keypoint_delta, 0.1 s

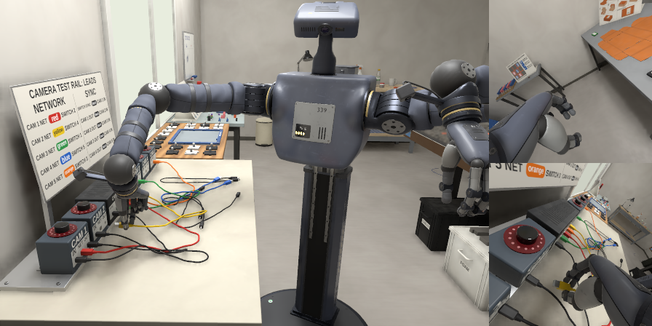R -321 472 898, -7 100 0, -3 0 100, 10, tips 15 34 125, 24 59 125, 6 59 126, -10 41 63, -21 40 57. L 366 246 558, -7 100 -1, -15 0 99, 34, tips 15 -23 124, 24 -71 125, 7 -72 125, -10 -40 66, -22 -39 60. Base. Camera 544, 0 31 95, 100 -1 0

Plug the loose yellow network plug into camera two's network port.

R494500514499500511501500490t500505499i499499500m500498499r500500500l500500500 L493499499501500496498500505t500500500i500500500r500500500l500500500 B500500508
